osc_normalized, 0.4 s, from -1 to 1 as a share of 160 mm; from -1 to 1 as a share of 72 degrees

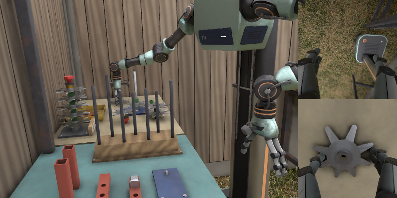R 420 -655 15, -1 0 -100, 29 96 0, 113, tips 0 -66 145, 12 64 146, -12 65 146. L 203 362 28, 0 0 -100, 0 -100 0, 126, tips 0 75 145, 12 -74 147, -12 -74 147. Base. Camera 755 866 422, -33 -91 -25, -93 36 -5

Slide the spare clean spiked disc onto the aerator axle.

[0.004, 0.004, -0.001, 0.000, 0.000, 0.000, -0.38, 0.000, 0.080, 0.000, 0.000, -0.106, -0.001, 0.000, -0.099, -0.001, 0.001, 0.002, 0.000, 0.000, 0.000, 0.000, -1.00, 0.000, 0.000, 0.000, 0.000, 0.000, 0.000, 0.000, 0.000, 0.000, 0.000, 0.000, 0.000]
